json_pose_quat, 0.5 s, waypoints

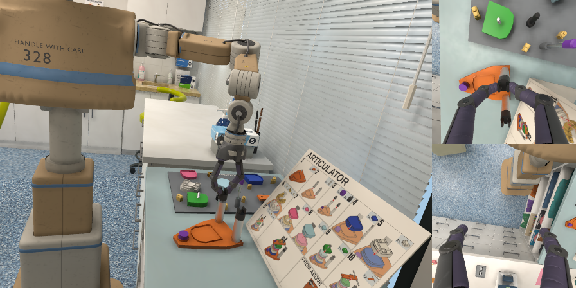R 285 -197 424, 0 0 -100, 0 100 0, 126, tips 0 -74 146, 0 74 147. L 366 450 118, 0 -3 -100, -16 99 -3, 13, tips 0 15 144, 0 -15 145. Base. Camera 1106 102 509, -88 36 -30, 33 93 15
{"right": {"position": [0.285, -0.197, 0.424], "rotation": [0.001, 0.000, -1.000, 0.000], "gripper": 0.126, "thumb": [0.000, -0.074, 0.146], "index": [0.000, 0.074, 0.147]}, "left": {"position": [0.366, 0.450, 0.118], "rotation": [0.003, 0.082, -0.997, 0.013], "gripper": 0.013, "thumb": [0.000, 0.015, 0.144], "index": [0.000, -0.015, 0.145]}, "base": [0.000, 0.000, 0.000]}

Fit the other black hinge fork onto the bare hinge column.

{"right": {"rotation": [0.001, -0.001, -1.000, 0.000]}, "left": {"position": [0.366, 0.450, 0.102], "gripper": 0.000, "thumb": [0.000, -0.011, 0.129], "index": [0.000, 0.024, 0.120]}, "base": [0.000, 0.000, -0.001]}
